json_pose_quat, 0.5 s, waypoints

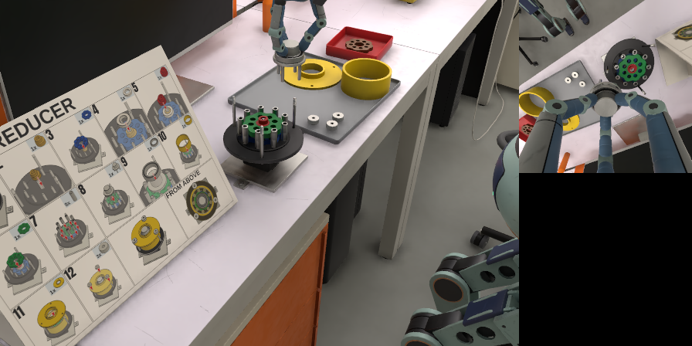R 446 103 229, 0 -1 -100, 87 50 0, 30, tips 0 -22 146, 20 12 146, -19 11 147. Base. Camera -3 918 657, 42 -67 -61, -85 -53 0
{"arm": {"position": [0.446, 0.103, 0.229], "rotation": [0.004, 0.502, 0.865, -0.004], "gripper": 0.030, "thumb": [0.000, -0.022, 0.146], "index": [0.020, 0.012, 0.146], "middle": [-0.019, 0.011, 0.147]}, "base": [0.000, 0.000, 0.000]}

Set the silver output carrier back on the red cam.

{"arm": {"position": [0.456, 0.175, 0.194], "rotation": [0.001, 0.502, 0.865, 0.001], "gripper": 0.015, "thumb": [0.000, -0.011, 0.142], "index": [0.007, 0.004, 0.140], "middle": [-0.006, 0.003, 0.140]}}
